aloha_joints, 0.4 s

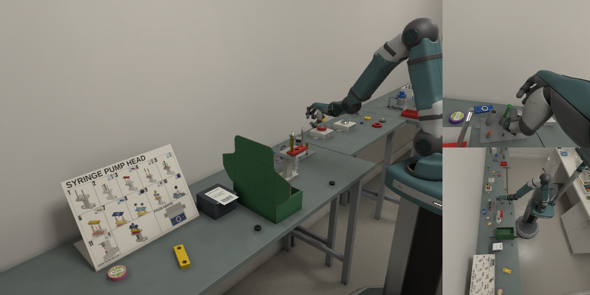R joints 90 12 135 -32 22, 87 -535 248, 23 -49 -84, -30 -86 42, 15, tips 17 26 106, 17 69 108, 6 43 74. Torso joints 638. Base. Camera 1136 545 763, -44 -81 -39, -87 50 -4
[1.571, 0.209, 2.349, -0.553, 0.389, 0.16, 0.017, 0.026, 0.106, 0.017, 0.069, 0.108, 0.006, 0.043, 0.074, 0.638, 0.000, 0.000, 0.000]

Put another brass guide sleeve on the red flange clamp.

[1.688, 0.465, 2.160, -0.603, 0.377, 0.16, 0.017, 0.026, 0.106, 0.017, 0.069, 0.107, 0.006, 0.043, 0.074, 0.638, 0.000, 0.000, 0.000]
